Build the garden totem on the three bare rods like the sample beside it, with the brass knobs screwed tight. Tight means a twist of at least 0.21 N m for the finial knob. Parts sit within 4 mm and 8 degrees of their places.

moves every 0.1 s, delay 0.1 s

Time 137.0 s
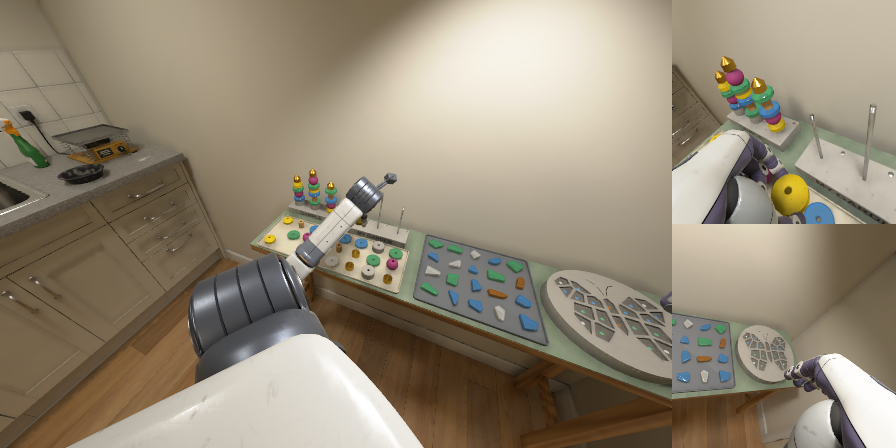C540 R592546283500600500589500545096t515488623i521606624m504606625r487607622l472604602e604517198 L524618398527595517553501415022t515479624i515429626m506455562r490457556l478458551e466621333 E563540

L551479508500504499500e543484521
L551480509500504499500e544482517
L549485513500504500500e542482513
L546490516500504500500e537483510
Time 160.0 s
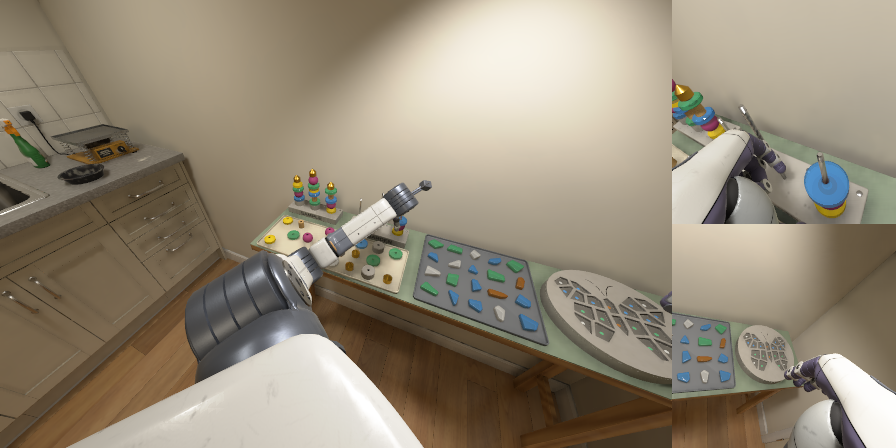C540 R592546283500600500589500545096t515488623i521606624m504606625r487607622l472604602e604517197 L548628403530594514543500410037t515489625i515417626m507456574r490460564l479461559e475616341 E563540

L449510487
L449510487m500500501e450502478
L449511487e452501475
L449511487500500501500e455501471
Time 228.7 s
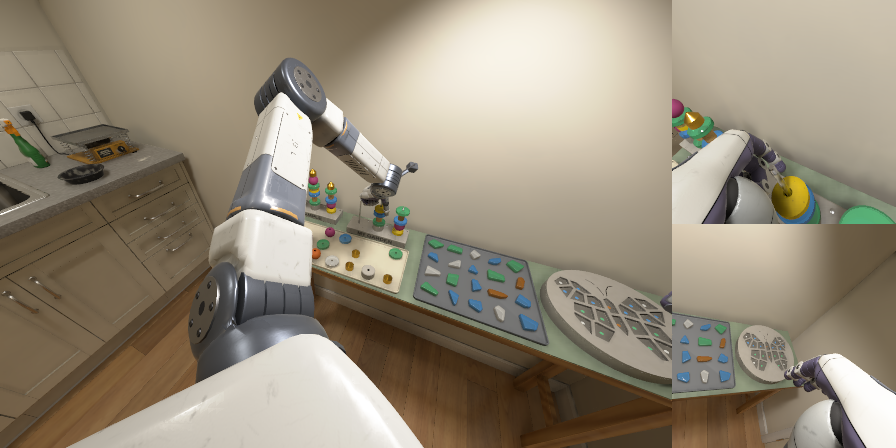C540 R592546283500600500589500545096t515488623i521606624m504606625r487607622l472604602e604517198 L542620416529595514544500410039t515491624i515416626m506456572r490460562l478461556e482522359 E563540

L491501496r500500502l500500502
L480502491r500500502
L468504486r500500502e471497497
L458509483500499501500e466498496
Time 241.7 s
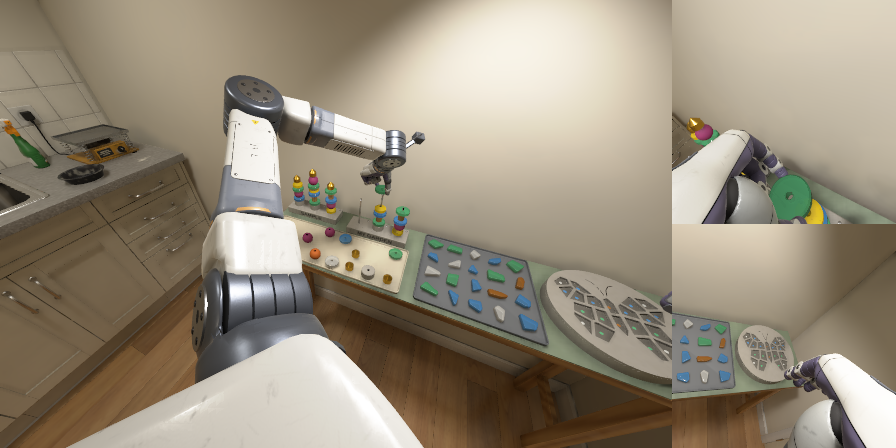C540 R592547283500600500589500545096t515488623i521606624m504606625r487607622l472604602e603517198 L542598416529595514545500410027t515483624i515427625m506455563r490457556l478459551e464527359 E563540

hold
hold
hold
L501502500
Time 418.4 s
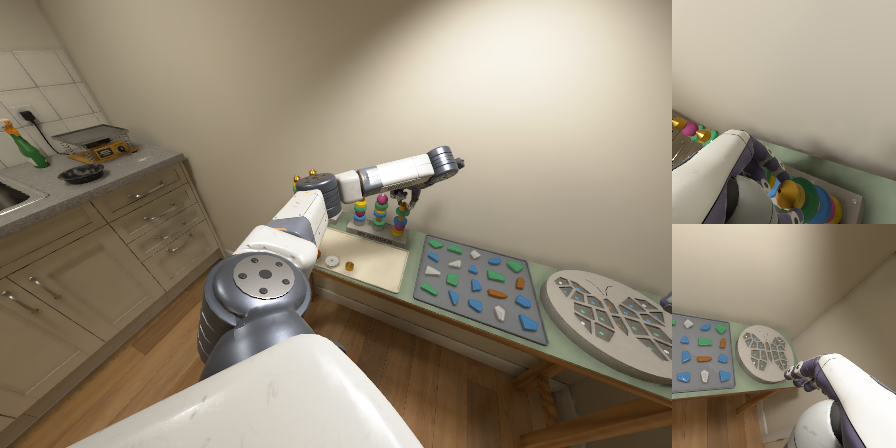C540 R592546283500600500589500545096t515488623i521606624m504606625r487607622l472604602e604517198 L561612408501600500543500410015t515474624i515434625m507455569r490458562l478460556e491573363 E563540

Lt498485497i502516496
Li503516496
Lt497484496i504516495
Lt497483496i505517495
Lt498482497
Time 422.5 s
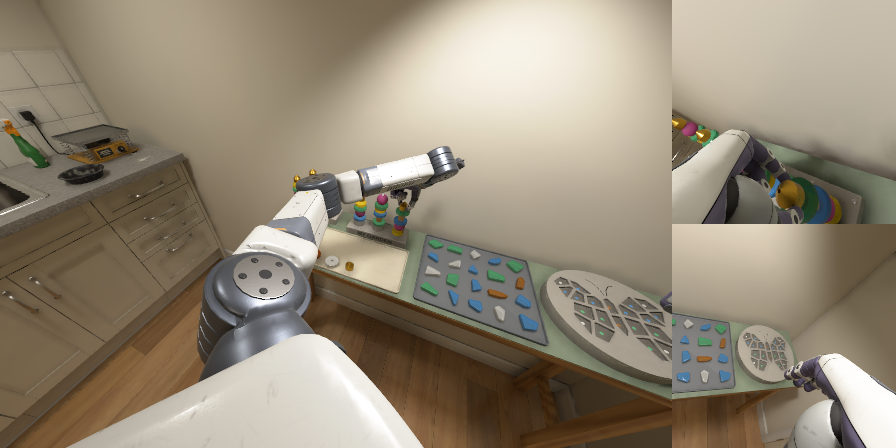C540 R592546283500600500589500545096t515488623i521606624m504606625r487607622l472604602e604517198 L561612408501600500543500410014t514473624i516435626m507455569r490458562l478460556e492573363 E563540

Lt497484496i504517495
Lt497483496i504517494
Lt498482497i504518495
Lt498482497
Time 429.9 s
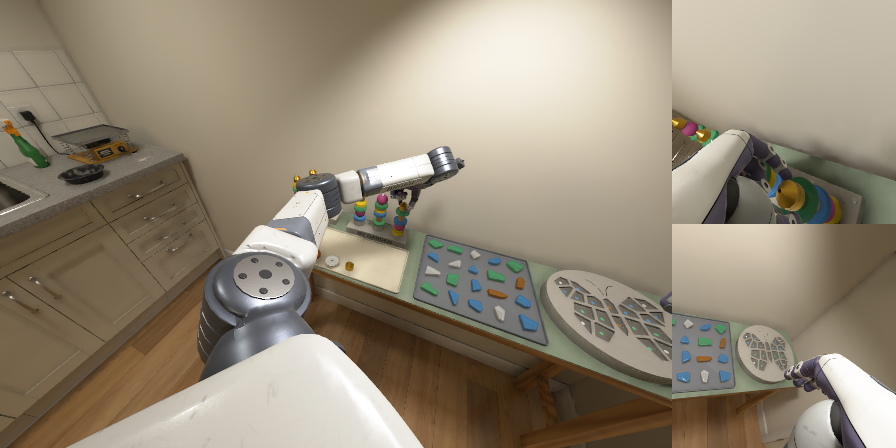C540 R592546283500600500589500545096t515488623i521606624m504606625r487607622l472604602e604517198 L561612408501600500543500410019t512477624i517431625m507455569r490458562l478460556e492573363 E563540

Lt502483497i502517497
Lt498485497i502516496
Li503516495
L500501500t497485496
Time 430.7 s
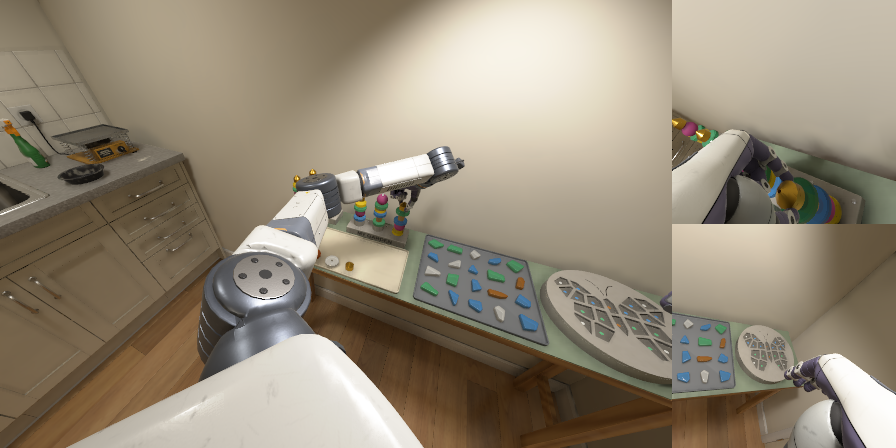C540 R592546283500600500589500545096t515488623i521606624m504606625r487607622l472604602e604517198 L561612408501600500543500410012t509472624i520436626m507455569r490458562l478460556e492573363 E563540

Lt502482498i500518495
Lt504482498
Lt497499500i503502499
Lt496502500i504499499
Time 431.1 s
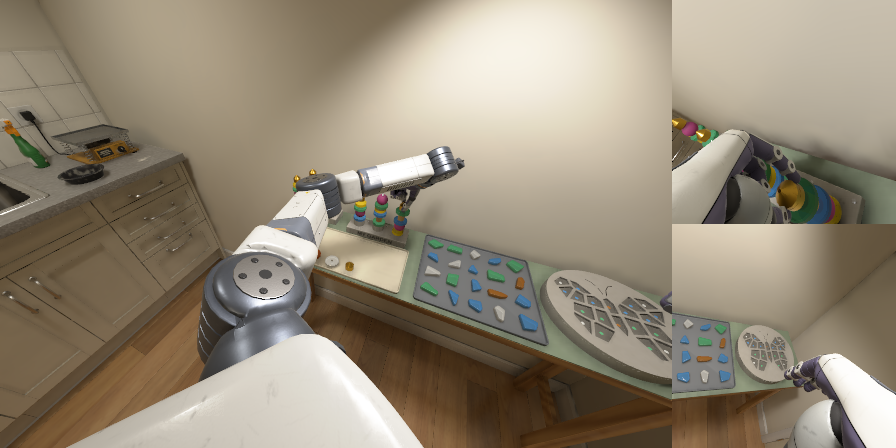C540 R592546283500600500589500545096t515488623i521606624m504606625r487607622l472604602e604517198 L561612408501600500543500410004t501467624i528440626m507455569r490458562l478460556e491573363 E563540

Lt497503500i504499500
Lt501506500i499496500
Lt508508500i492493500
Lt514508500i486492500
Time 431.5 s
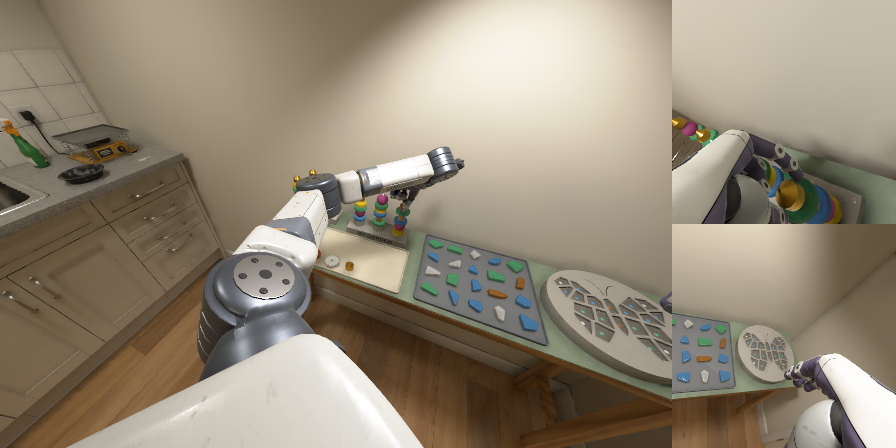C540 R592546283500600500589500545096t515488623i521606624m504606625r487607622l472604602e604517197 L561612408500600500543500410008t498470624i532439626m507455569r490458562l478460556e492573363 E563540

Lt514506500i486495500
Lt510499499i492502499
Lt505490498i498510498
Lt502484497i501516497
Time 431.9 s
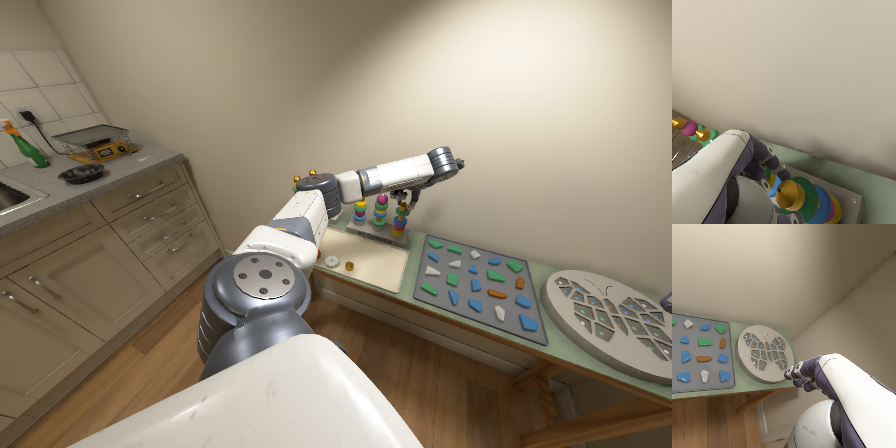C540 R592546283500600500589500545096t515488623i521606624m504606625r487607622l472604602e604517198 L561612408501600500543500410019t514477624i516432625m507455569r490458562l478460556e491573363 E563540

Lt498485497i502517496
Lt498485497
Lt498485496i503516495
Lt497484496i504516495
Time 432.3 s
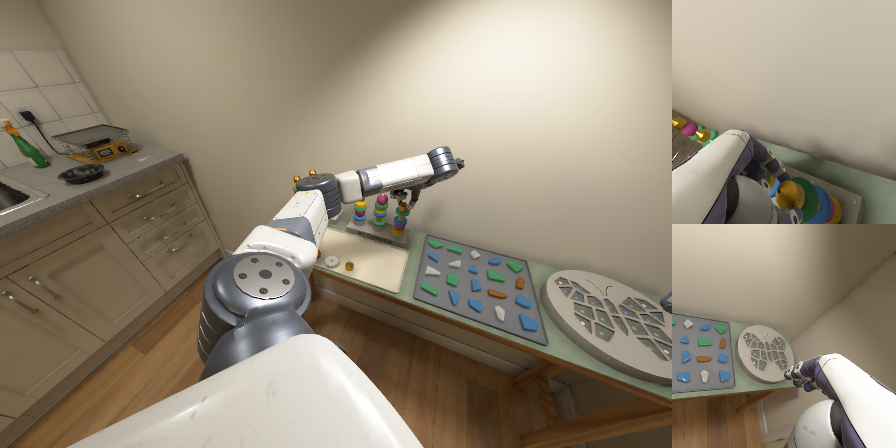C540 R592546283500600500589500545096t515488623i521606624m504606625r487607622l472604602e603517197 L561612408501600500543500410013t514473624i516435626m507455569r490458562l478460556e491573363 E563540

Lt497483497i505517495
Lt497482497
Lt498481497i502518495
Lt500481497i500518495
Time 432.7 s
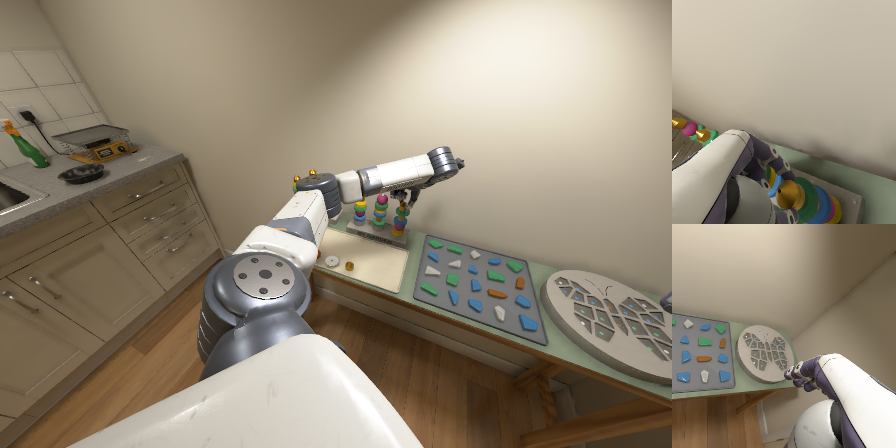C540 R592546283500600500589500545096t515488623i521606624m504606625r487607622l472604602e604517198 L561612408501600500543500410011t508472624i523436626m507455569r490458562l478460556e492573363 E563540

Li499518495
Lt496497500i503504500
Lt495500500i503501500
Lt494501499i504499499
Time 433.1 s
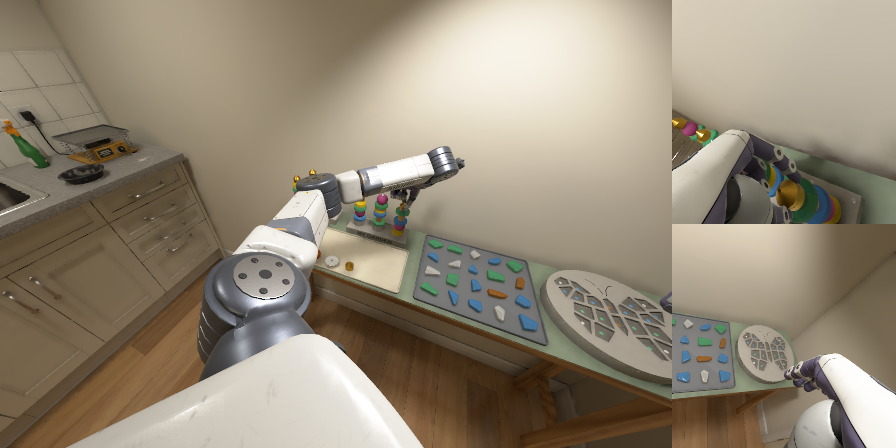C540 R592546283500600500589500545096t515488623i521606624m504606625r487607622l472604602e604517198 L561612408501600500543500410006t502468625i529440626m507455569r490458562l478460556e492573363 E563540

Lt498503499i501497499
Lt505507500i495493500
Lt512509500i488492500
Lt515507500i485494500
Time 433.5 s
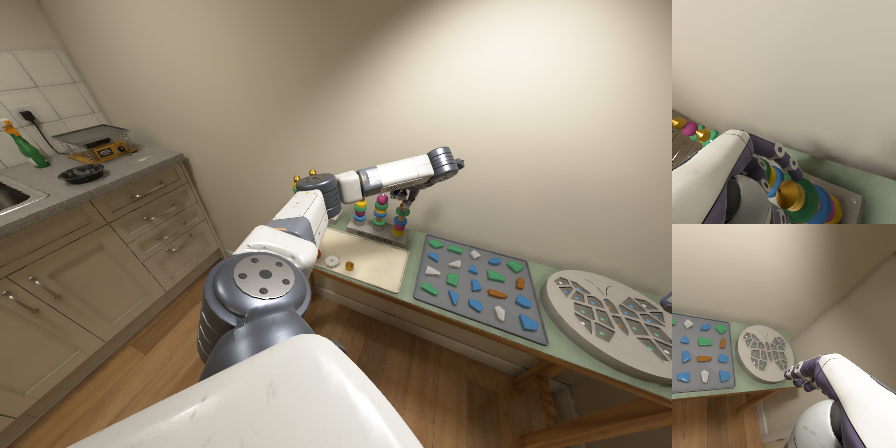C540 R592546283500600500589500545096t515488623i521606624m504606625r487607622l472604602e604517197 L561612408500600500543500410010t499471624i530437626m507455569r490458562l478460556e491573363 E563540

Lt512502500i489499500
Lt507494499i495507499
Lt503486497i500514497
Lt502483497i502517496
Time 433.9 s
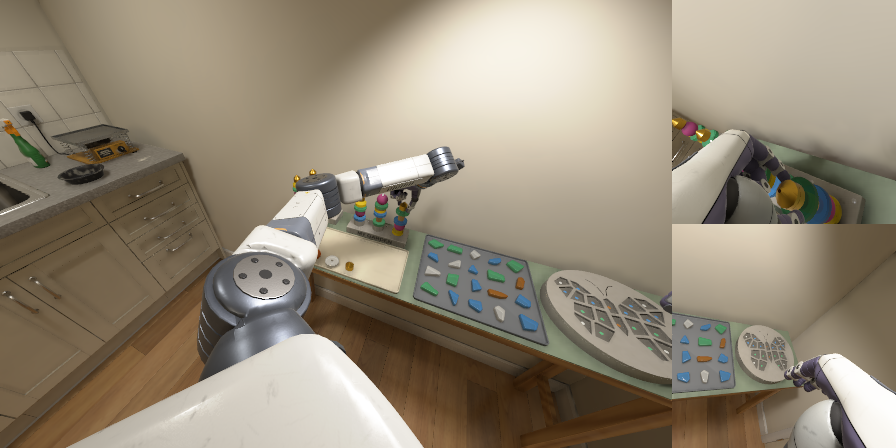C540 R592546283500600500589500545096t515488623i521606624m504606625r487607622l472604602e604517197 L561612408501600500543500410017t515476624i516433626m507455569r490458562l478460556e491573363 E563540

Lt498485497
Lt497485497i503516496
Lt497485496i504516495
Lt497484496i505517495
Lt497483496
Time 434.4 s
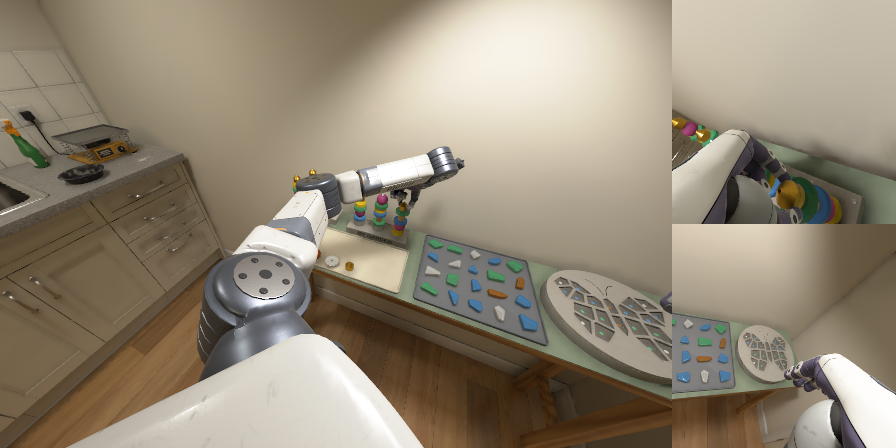C540 R592546283500600500589500545096t515488623i521606624m504606625r487607622l472604602e604517198 L561612408501600500543500410013t513473624i517435626m507455569r490458562l478460556e491573363 E563540

Lt497482497i503517495
Lt498481497i501518494
Lt499481497
Lt501481497i498518495
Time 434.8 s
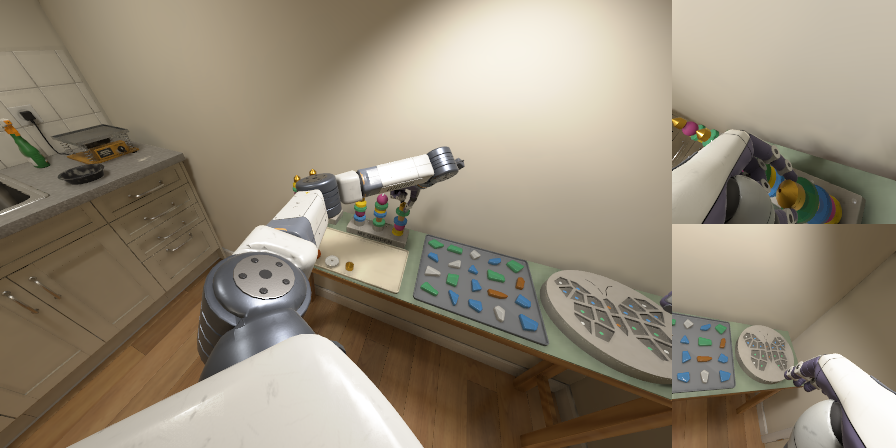C540 R592546283500600500589500545096t515488623i521606624m504606625r487607622l472604602e604517198 L561612408501600500543500410010t507471625i525438626m507455569r490458562l478460556e492573363 E563540

Lt502488499i498512497
Lt497495499i502505498
Lt493500499i504499499
Lt494501499i502498500
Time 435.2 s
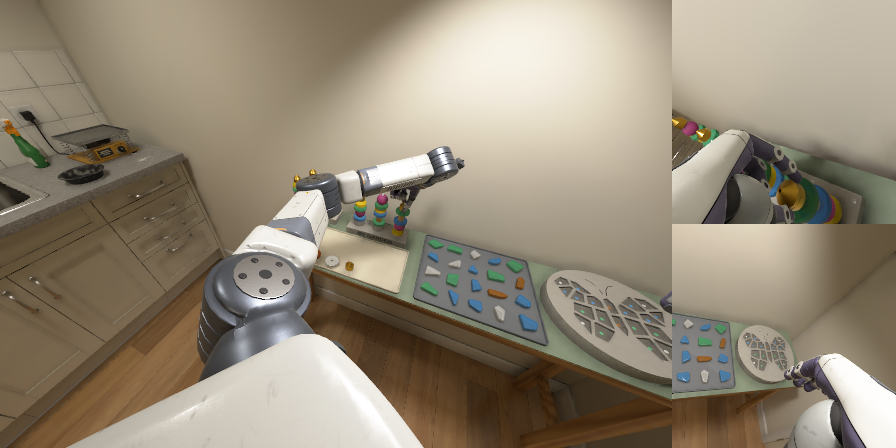C540 R592546283500600500589500545096t515488623i521606624m504606625r487607622l472604602e604517198 L561612408501600500544500410007t504470626i530440626m507455569r490458562l478460556e492573363 E563540

Lt501505499i497494500
Lt510508499i490492500
Lt515508500i485493500
Lt499499500i501500500
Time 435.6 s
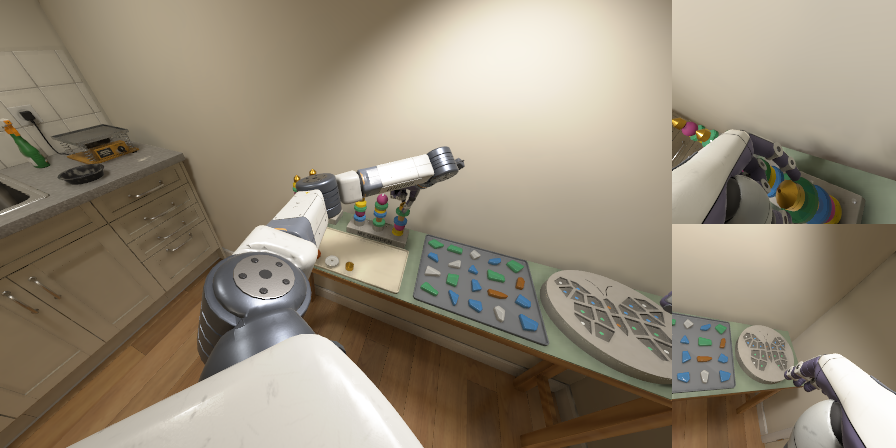C540 R592546283500600500589500545096t515488623i521606624m504606625r487607622l472604602e604517198 L561612408501600500543500410013t503473624i527435625m507455569r490458562l478460556e492573363 E563540

Lt501499500i500499500m500501502r500501501
Lt506500500i495497500m499501505r500500502l500501503
Ll501501503
L500500499t506502500r500500502
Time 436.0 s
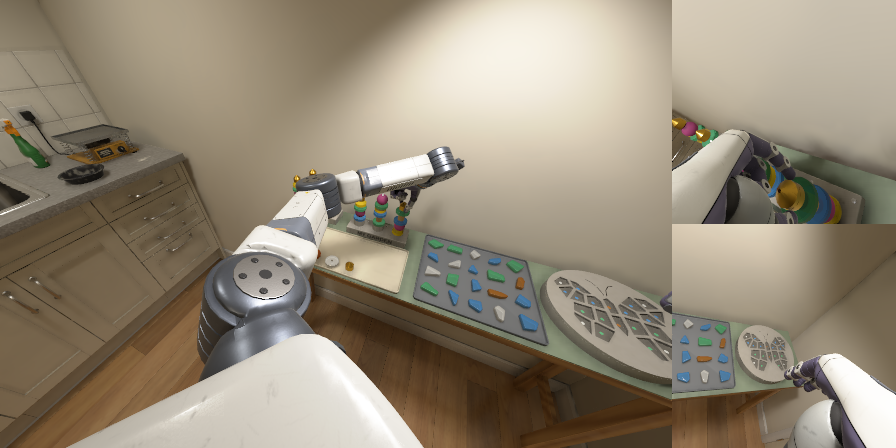C540 R592546283500600500589500545096t515488623i521606624m504606625r487607622l472604602e604517198 L561612408501600500543500410016t509475625i522431626m507456571r490458563l478460557e491573363 E563540

L500500498i498500500
L500500497r500501501
Le500497501
Lr500501501
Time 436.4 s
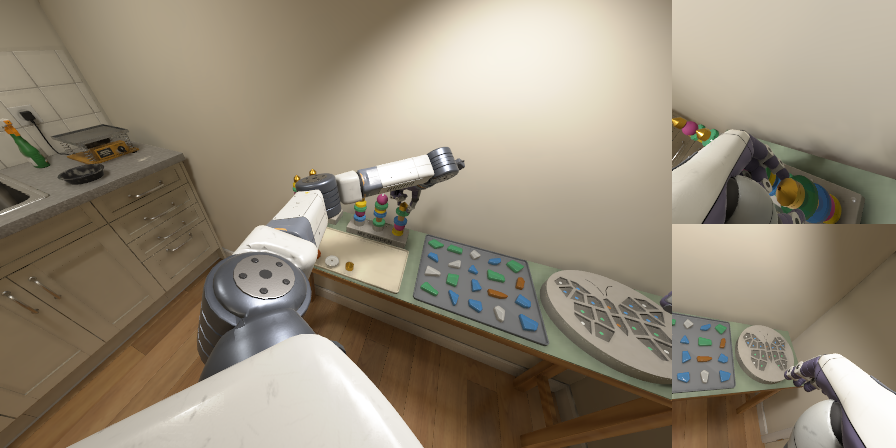C540 R592546283500600500589500545096t515488623i521606624m504606625r487607622l472604602e604517198 L561612407501600500543500410019t515477625i516429626m506456574r490458565l479461559e491573363 E563540

L500500500
hold
Lt500496500i499505500
Lt500495500i499507500
Lt500495500i500503499
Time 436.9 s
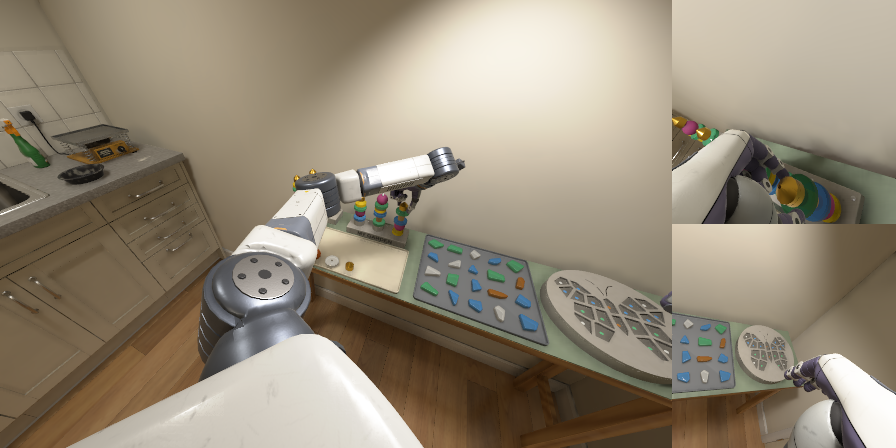C540 R592546283500600500589500545096t515488623i521606624m504606625r487607622l472604602e604517198 L561612407501600500543500410018t515476625i515430626m506456574r490459566l479461559e491573363 E563540

Lt500495500i500501499
Lt500496499i501509498
Lt502479493i504527492m500501498r500500498l500500498
Lt504464483i507541481m500500497r500500497
Lt505457477i509547473m500500497l500500497
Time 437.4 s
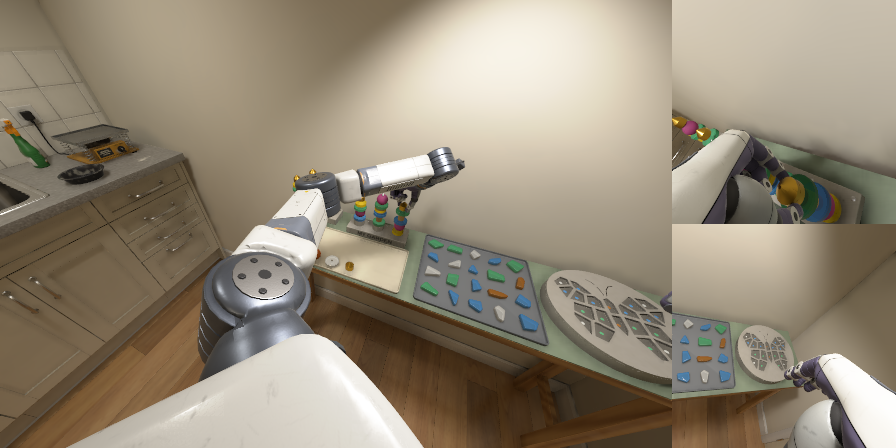C540 R592546283500600500589500545096t515488623i521606624m504606625r487607622l472604602e604517197 L561612407501600500543500410011t515471624i515433626m506456573r490459565l479461559e491573363 E563540

Lt506457477i509545474m500500497r500500497
L501499499500505500500m500500497r500500497l501499498
L500499500500511500500t506459478i509546474m500500497l501499498
L500499500500515500500m500500497r500500497l501499498
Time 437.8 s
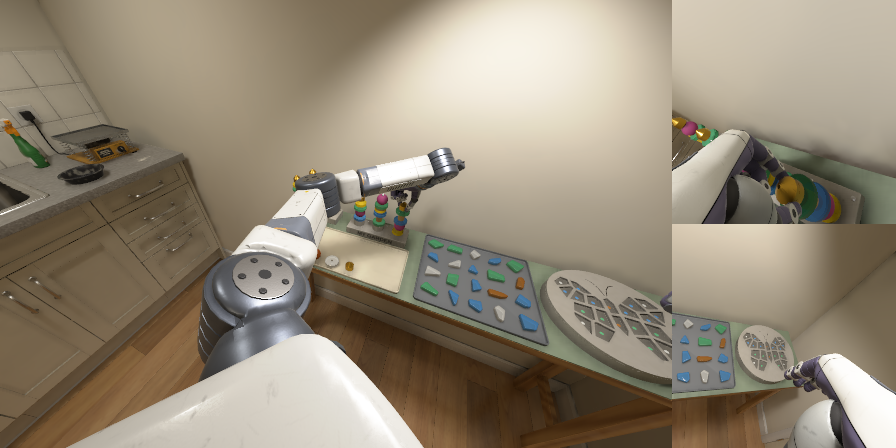C540 R592546283500600500589500545096t515488623i521606624m504606625r487607622l472604602e603517197 L561612407500600500541500409009t515469624i515433626m506456569r490459562l479461556e490573363 E563540

L500499500500516500500
L500499500499517500500m500500497r499500497l500500498
L500499501499517499500
L501499501500513499500t501461478i510547473m500500497r500499498l500500498
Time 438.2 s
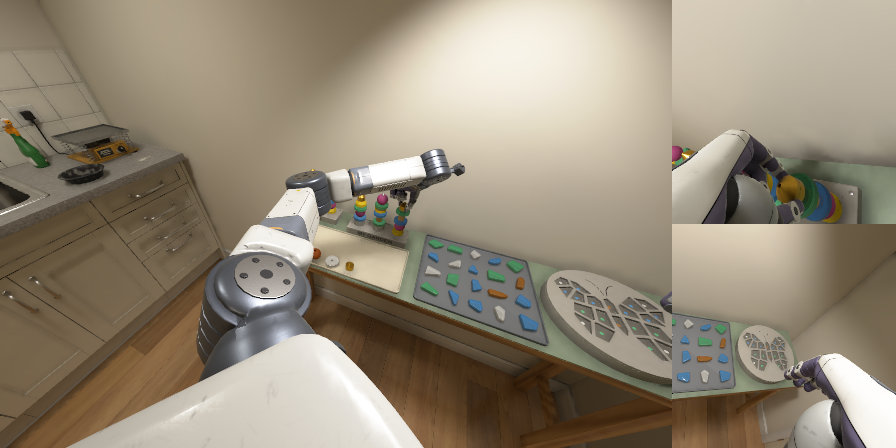C540 R592546283500600500589500545096t515488623i521606624m504606625r487607622l472604602e604517198 L561612407499600500521500402009t519468624i515433625m506456566r490459559l479460554e485572364 E563540

L501499500500509499500
L502499500500507500500
L502499501500506500500t500461479m500499499r499499499l500499499
L502499501499506499500
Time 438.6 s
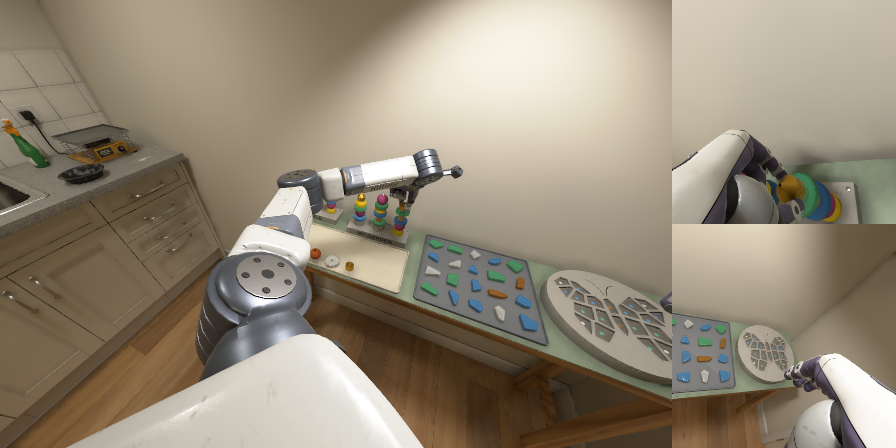C540 R592546283500600500589500545096t515488623i521606624m504606625r487607622l472604602e604517198 L560612407500600500507500400009t520468623i515432625m506456563r491459557l479460552e481571364 E563540

L501499500499506499500
L501499500500506499500
L502499500500506500500t499461479r500499499
L502499500500506500500
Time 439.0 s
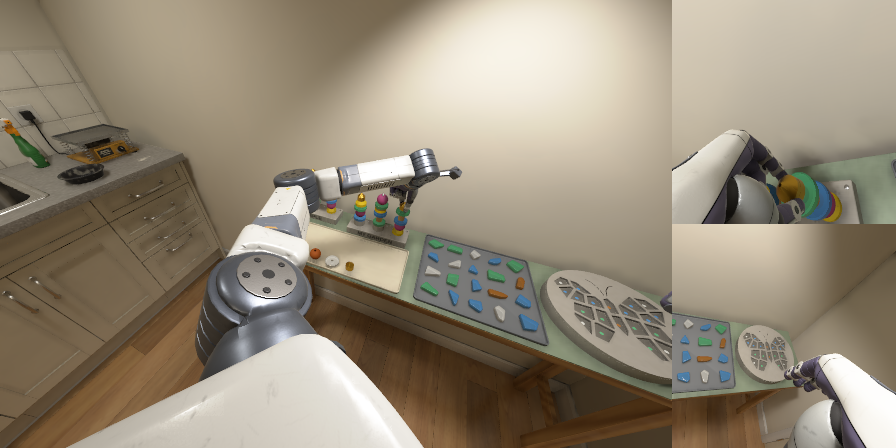C540 R592546283500600500589500545096t515488623i521606624m504606625r487607622l472604602e604517197 L560612407500600500499500400009t520468624i515433625m506455562r490458556l478459551e478571364 E563540

L502499500499506499500
L502499500499506499500
L502499500500506499500t498461479i510548473
L502499500500506500500
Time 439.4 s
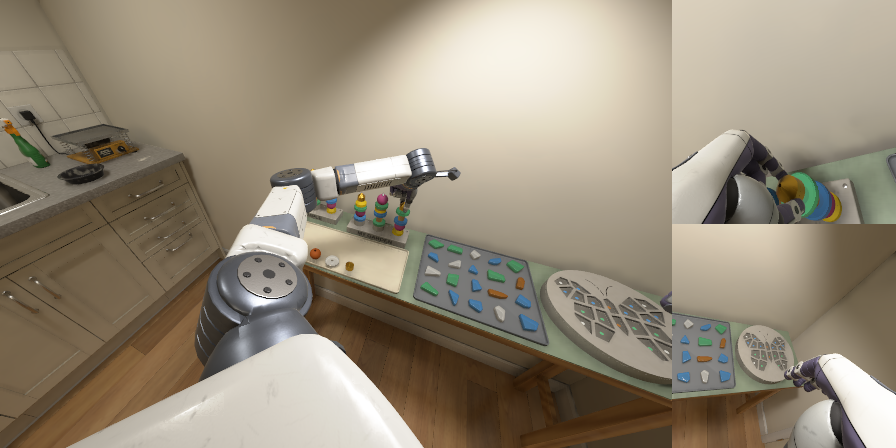C540 R592546283500600500589500545096t515488623i521606624m504606625r487607622l472604602e604517197 L560612407500600500492500400009t520468623i515432625m506455562r490457556l478459551e477571364 E563540

L502499500500506500500
L502499500499506499500
L502499500499507499500t497461479
L502499500500507499500
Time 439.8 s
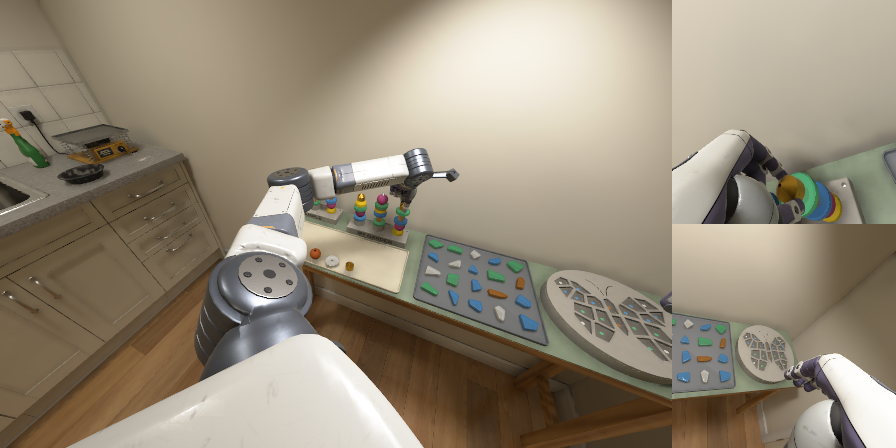C540 R592546283500600500589500545096t515488623i521606624m504606625r487607622l472604602e604517197 L560612407500600500485500401009t520468623i515432625m506455562r490457556l478459551e475570364 E563540

L502499500500506500500
L502499500500506500500
L502499500499506499500
L501499500499507499500t496461479
